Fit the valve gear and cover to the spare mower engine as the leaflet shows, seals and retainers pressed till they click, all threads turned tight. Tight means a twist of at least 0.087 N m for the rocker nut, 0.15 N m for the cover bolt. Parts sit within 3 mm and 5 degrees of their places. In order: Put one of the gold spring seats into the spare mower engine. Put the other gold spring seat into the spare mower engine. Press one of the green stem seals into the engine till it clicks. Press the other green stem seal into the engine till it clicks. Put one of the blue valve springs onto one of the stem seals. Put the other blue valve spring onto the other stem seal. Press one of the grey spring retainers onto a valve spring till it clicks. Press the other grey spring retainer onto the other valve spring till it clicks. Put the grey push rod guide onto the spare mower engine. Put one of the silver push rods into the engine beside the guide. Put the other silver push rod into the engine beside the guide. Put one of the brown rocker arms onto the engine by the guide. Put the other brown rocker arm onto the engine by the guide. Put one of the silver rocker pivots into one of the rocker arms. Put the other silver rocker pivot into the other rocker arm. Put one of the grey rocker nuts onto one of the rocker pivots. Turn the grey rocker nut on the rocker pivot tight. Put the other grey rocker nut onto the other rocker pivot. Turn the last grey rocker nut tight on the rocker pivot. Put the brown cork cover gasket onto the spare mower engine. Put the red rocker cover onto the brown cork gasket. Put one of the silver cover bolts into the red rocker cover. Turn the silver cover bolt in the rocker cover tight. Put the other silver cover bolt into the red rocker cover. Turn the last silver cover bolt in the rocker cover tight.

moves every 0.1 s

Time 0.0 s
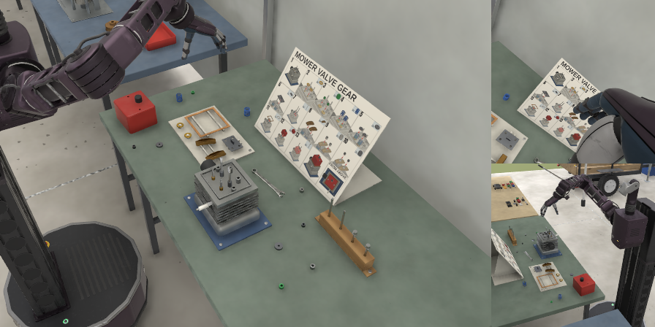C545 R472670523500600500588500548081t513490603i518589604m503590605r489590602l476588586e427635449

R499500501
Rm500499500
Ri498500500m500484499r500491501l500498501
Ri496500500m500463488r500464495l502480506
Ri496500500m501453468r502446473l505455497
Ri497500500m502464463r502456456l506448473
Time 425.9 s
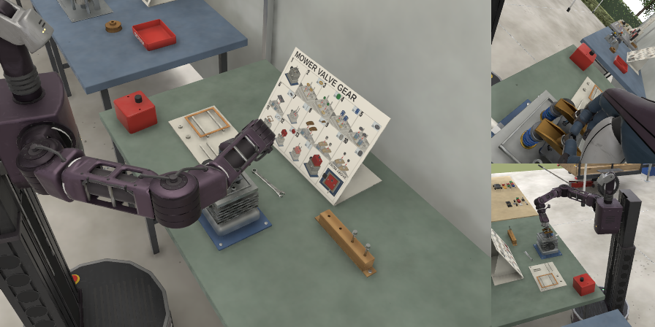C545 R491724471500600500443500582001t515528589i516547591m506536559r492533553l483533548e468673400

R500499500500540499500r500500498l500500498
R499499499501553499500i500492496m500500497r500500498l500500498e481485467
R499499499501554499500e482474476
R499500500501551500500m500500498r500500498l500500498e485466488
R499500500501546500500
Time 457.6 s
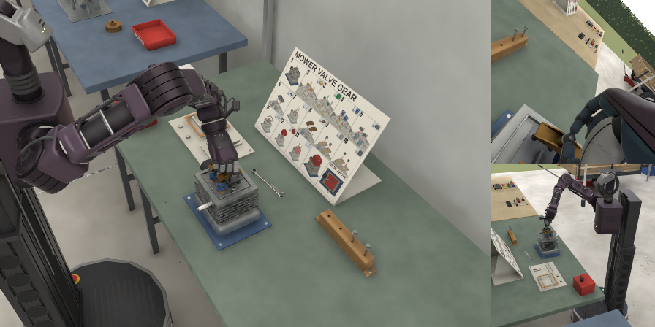C545 R490725469500600500545500410009t515524591i515553592m505537554r491534548l482535543e461639441

Rt500499500i499503499m500499506l500498504
Rm500499506r500500506l500499503
R499500501500494500500t500502499m500500505l500499505
R500500501500475500500t500501500r500500503e496492491
R500499500500457500500r500500502
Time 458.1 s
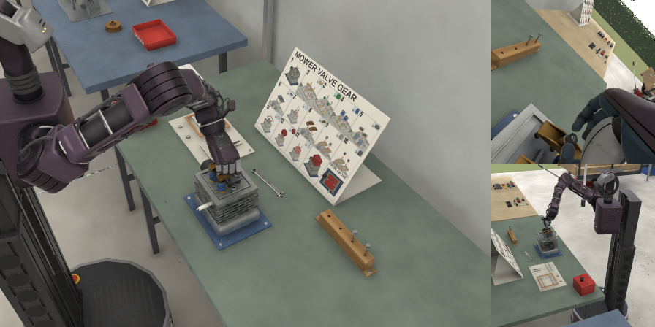C545 R490725469500600500562500421009t514524590i515555592m505536562r492534554l482532549e461638439

R500499500500447500500
R499499500500445500500e502501453
R499500501500446500500e509519438
R500500501500446500500e511537425
R501500501500445500500e507549422
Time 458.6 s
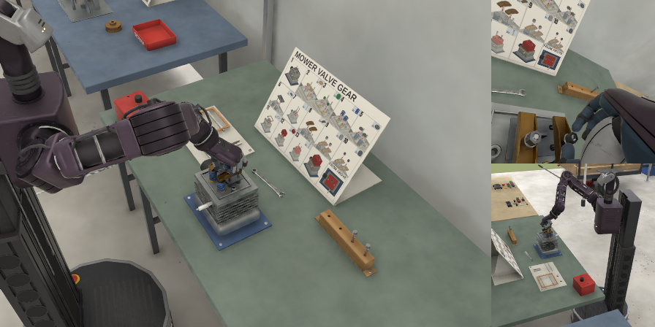C545 R490725469500600499600500502009t514524591i515555592m505536562r492534555l482532549e463642415

R501500501500445500500e500553428
R500500501500446500500e493542443
R500500501500447500500e489530457
R500500501500451501500
R500500501501455501500
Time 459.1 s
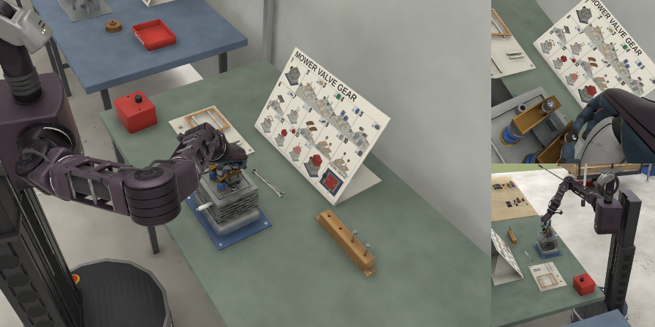C545 R491725469500600498568501573009t514524591i515555592m505536562r492534555l482532550e460659391

R500499502501468500500
R501498502501484500500
hold
hold
hold
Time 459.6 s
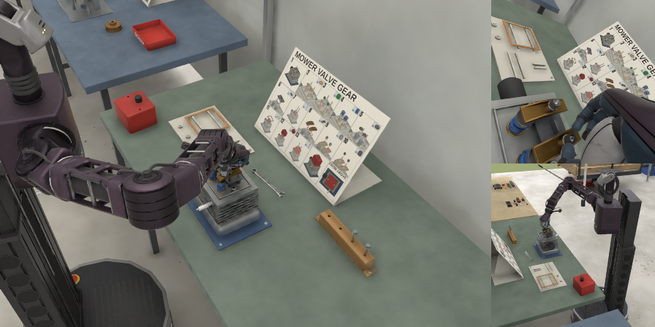C545 R491724470500600499544501590009t514524591i515555592m505536562r492534555l482532550e460660389

R499501500501499500500
R499501500501497500500t500504500i501495500
R499500500501497500500
Rt500504500i501495500
Ri500495500
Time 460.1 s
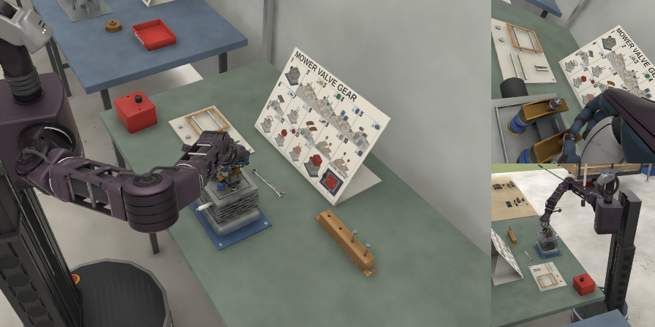C545 R491725470500600501541499591002t515528591i515549592m505536562r492534555l482532550e460661389

Ri500495500
R499500501t500497500i500499500
Rt501501498i501497498
Rt501505497i501495496m500500498r500500498l501501498
R498500501500503500500t501507496i502493495m500500497
R498500500500516501500i501493496r500500497e500505497
R498500500499530501500t500507497i501491496m500500497l500500498e503512499
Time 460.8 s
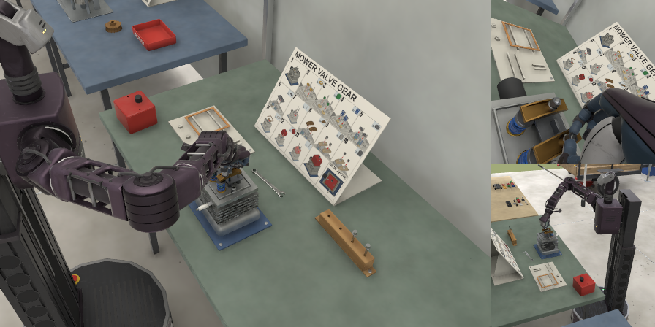C545 R491725470500600500548500588001t515529589i516548591m505536559r492534553l483533548e460662388

R498499499500542500500m500500497r500500498
R498499499500549499500r500500498l500500498
R498499500500553499500t502507497m500500497r500500498l500500498e513492525
R497499500500556500500r500500498e515481540
R497499501500556500500e512465554
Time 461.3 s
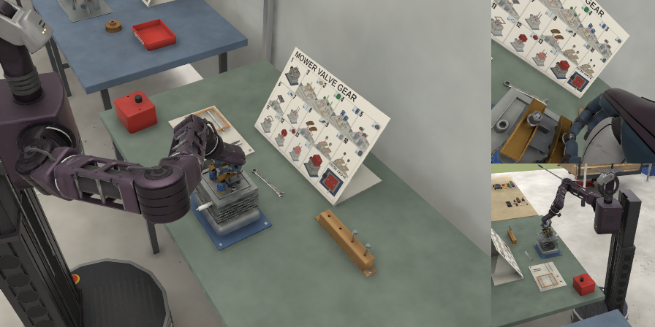C545 R491725469499600501596501527000t513529589i515547592m506536555r492534550l482533545e464661397

R497499502499556499500m500501498r500501498l500501498e506453565
R497499502499555499500e497449572
R497499501499555500500e490455574
R497499501499546500500t502504499i501495498e487467561
R498499501499527499500t500501500i500499500m500499501r500499501l500499501
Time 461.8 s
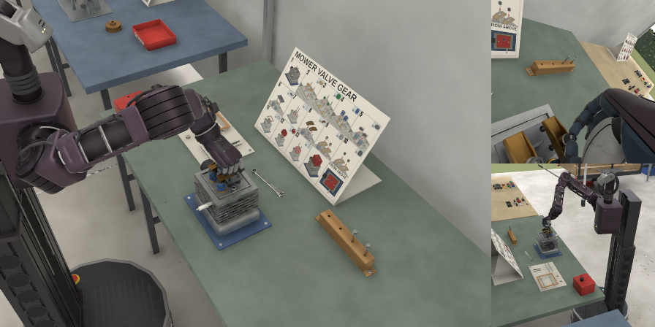C545 R490725469499600501581501442001t512529590i515547592m506537553r492535548l482534543e463641429

Rt501498500i500502500
R499499501t501496500i500504500
Rt501492501i499510499m500500502r500500501l500500501
Rt501491501m500500505r500500502l500500503
Rt501497500i499505499m500500505r500501504
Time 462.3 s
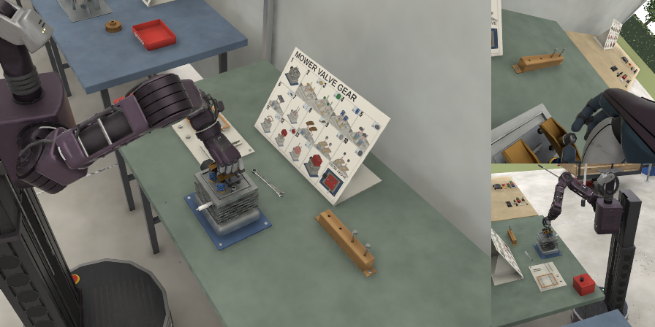C545 R490725469500600500576500435013t513521591i515556592m506536556r492534550l481533545e462640432

Rm500500505
R499499500500490500500t501502500m500500504r500500503l500500502
R500499501500470500500r500499502l500500502e497495480
R500500501500452500500r500500502l501500501e499502459
R499500501500443500500r500500502l501500502e504521437
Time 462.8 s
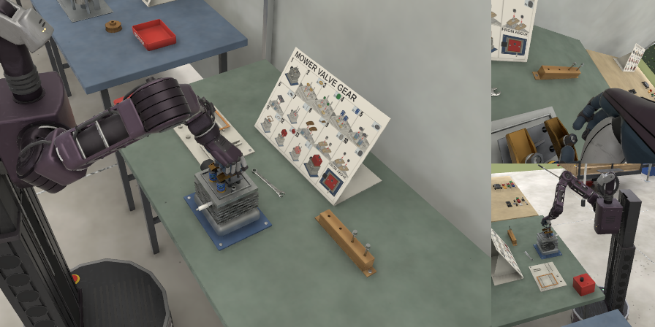C545 R491725469500600500593500464013t514522591i514557591m506536562r492534554l482533548e462639424

R499500501501442500500e506541424
R500500501501443500500e501551423
R501499500500453499500e496545440
R501499500500472498500
hold
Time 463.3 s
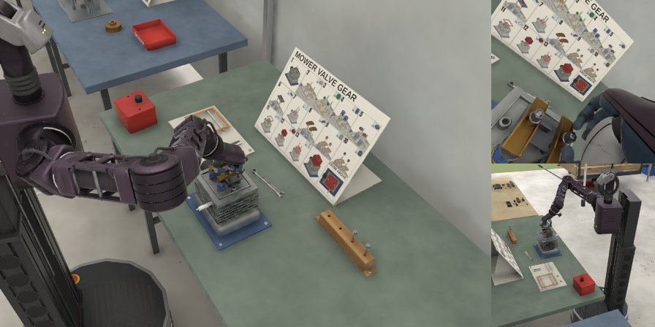C545 R491725469500600500591500541013t514522591i514557591m506536562r492534556l482533550e462657396

hold
hold
hold
hold
hold
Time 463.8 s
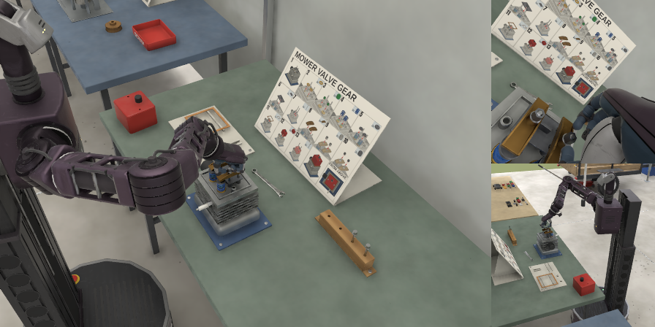C545 R491725469500600500590500544013t514522591i514557591m506536562r492534556l482533550e462657395

R498500501
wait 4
R500499501500497501500
R500499501500480501500
R500499501500464500500
R500498501500469499500
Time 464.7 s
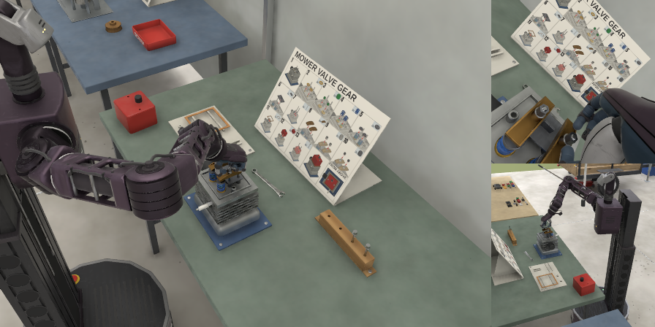C545 R491725469499600500577501564013t514522591i514557591m506536562r492534556l482533550e460658392

R500498501501485499500
hold
Rt500505500i500496501
hold
Ri500495500
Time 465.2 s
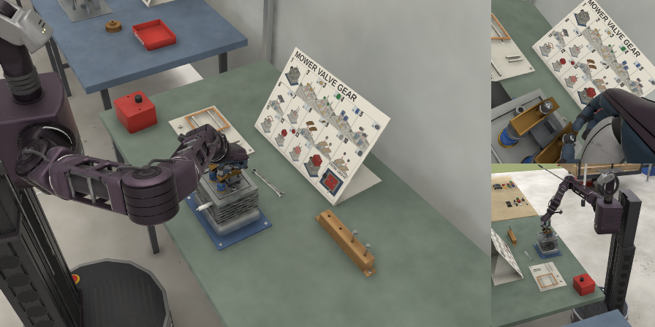C545 R491724469500600501568500574008t514525591i514554592m506536562r492534556l482533550e460658390

Ri501494500
Ri501494500
Rt500501500i500495500
Rt500502500i500494500
Rt500503500i500500499
Rt500499500i500498499
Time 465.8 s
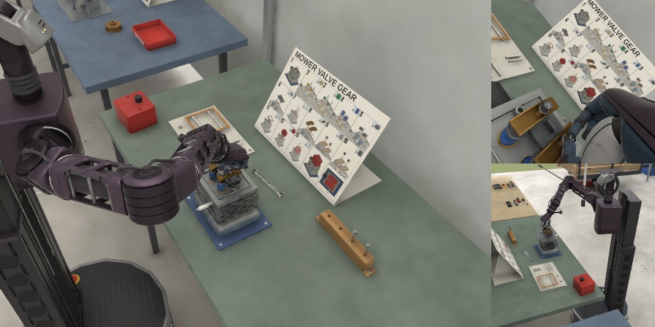C545 R491724469500600501568500573002t514528591i515548592m506536562r492534556l482533550e460658390

Rt501508495i502491494m500500499r500500499l500500499
Rt503516490i504483488m500500497r500500497l500500498
Rt503521486i505479483
R498499501500502500500m500500497l501500498
R498500500499513500500t503521486i505478483m500500497r500500498l501500498e503506502
R498500500499526500500r500500498
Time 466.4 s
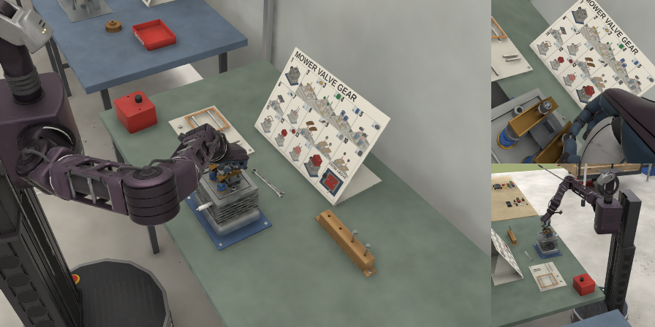C545 R491725469500600500572500569000t514529590i516547592m506536558r492534553l483533547e460659390

R498500500500532500500m500500497r500500498l500500498
R498500500500532500500
R498500500500529500500m500500497r500500498l500500498
R498500500500528500500e508492522
R498500500500526500500
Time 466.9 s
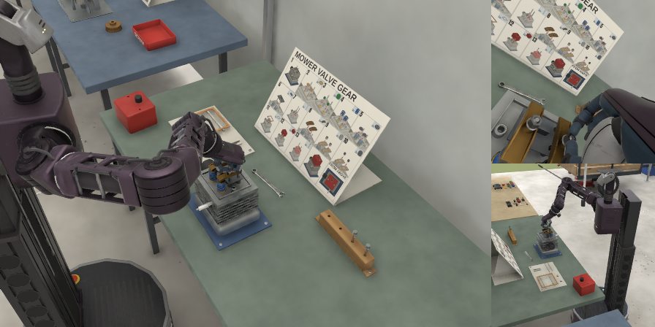C545 R491724469500600501597500526000t512529590i516547593m506536554r492534550l482533545e464659398

R498500500499524500500t506521485i505478481m500501499r500501498l500501499e506487524
R498500500499522500500e504484525
R498500500500520500500e502483524
R498500500500514500500
Rt506517490i504482487
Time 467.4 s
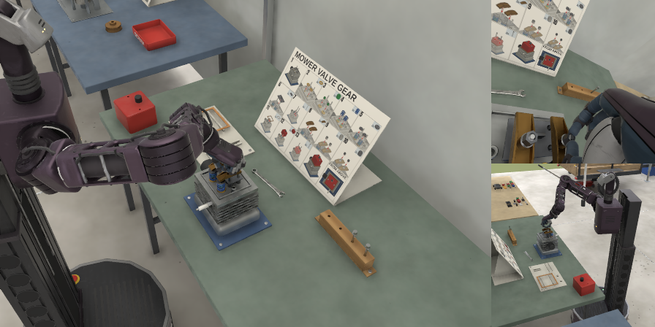C545 R491724469500600501600500491000t512529590i516547593m506537553r492535548l482534544e466652408

R499500501t502506497i501493496
Rt499499500i500501500
Rt499496500i500504500
Rt500494500i500506500
Rt501490501i499511499m500499504r500500502l500499502
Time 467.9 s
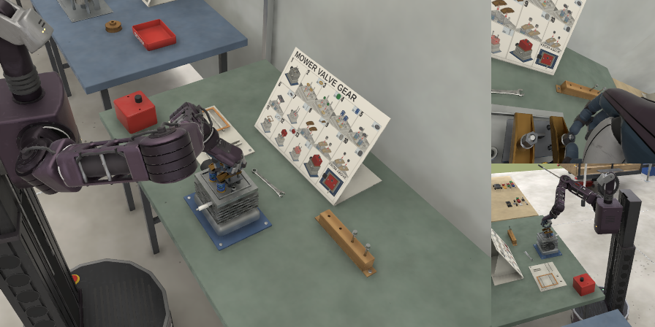C545 R491725469500600500600500490006t511526590i515550593m506537553r492535548l482534544e466652409

Rt502495500i499508499m500499506r500499505l500499504
Rt502498500i499504499m500499506
Rm499500505
Rt501501500r500500502l500500501
Rm500501502l500500501
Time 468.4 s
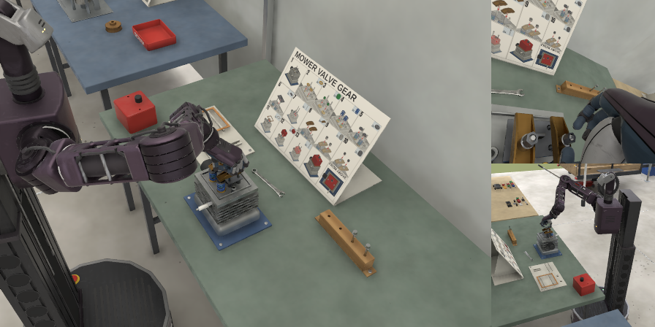C545 R491725469500600500600500490013t514521591i514557591m505536561r492534553l482533548e466652409

Rr500500502l500500501
Rm500500501l500500501
Rl500500502
Rt500502499i500498499
Rt501506498i501494498m500500498r499500499l501500500
R499499501t500502499i500498499m500501500r499500500l501500500e498495502
R499496501t501506498i501495498m500500498r500500498l500500498e497491502
R499493501t500498501i500502501m500500501r500500501l500500501e496489502
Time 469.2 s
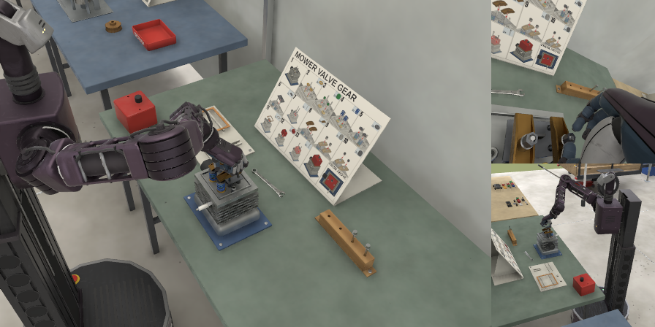C545 R491724469500600500600500490007t514526589i515554590m505537561r492534554l482533549e465651409

R499490501m500500501e495488501
R499488501i499503502e494488500
R499484501e493488498
R499486500
R499491500t500499500
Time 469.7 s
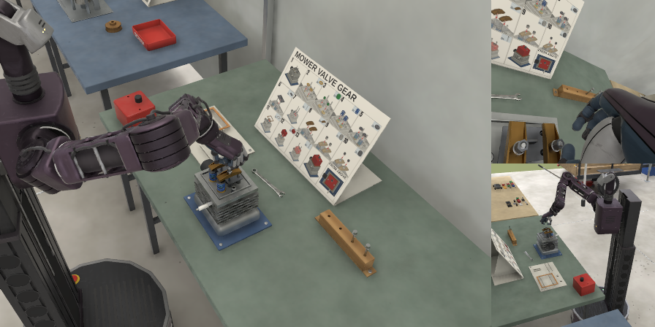C545 R491718469500600500600500490010t514524590i514556592m505537562r492534555l482533550e463645409

hold
hold
R499500501
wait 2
Rt500499501i500501502m500500501
Rt500494507i499508508m500501510
Rt500483513i501519513m499509527
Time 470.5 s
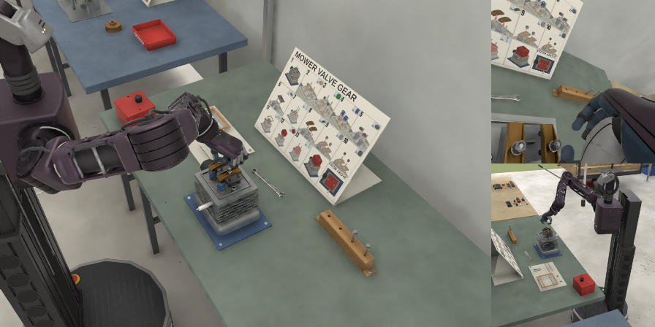C545 R491718469500600500600500490012t514522591i514557593m505537563r492534556l482533550e462645409

Rt500475512i504528510m499533539
Rt501474506i504522504m500550531
Rt499483501i505511500m501539515
Ri503505499m501523502
Rt498496499m501510500
